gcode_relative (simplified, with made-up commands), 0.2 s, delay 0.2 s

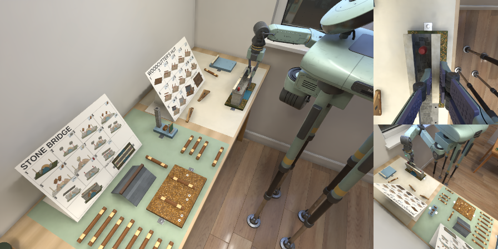R 527 -125 131, 0 0 -100, -96 -28 1, 12. Base. Camera 8 957 887, 48 -50 -72, -72 -69 0

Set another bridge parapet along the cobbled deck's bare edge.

G91 G1 X-0.2 Y0.1 Z-1.2 A0.0 B0.0 C0.0 S0.0
